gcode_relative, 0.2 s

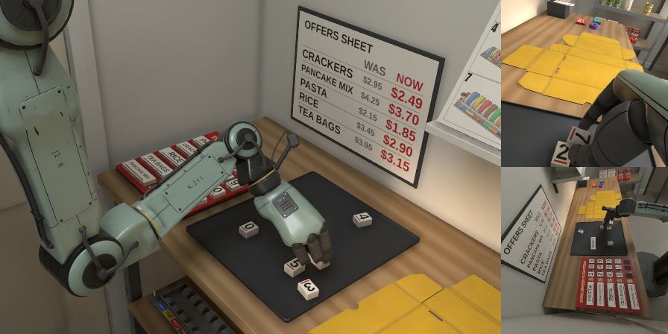R 539 43 58, 40 3 -92, 12 -99 2, 12, tips 20 33 149, 21 76 150, 8 52 86, -13 48 77. Camera 100 -685 775, 32 78 -53, 93 -36 2

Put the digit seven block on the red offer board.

G91 G1 X-6.0 Y22.3 Z-0.3 A0.2 B0.3 C18.4 S8.8
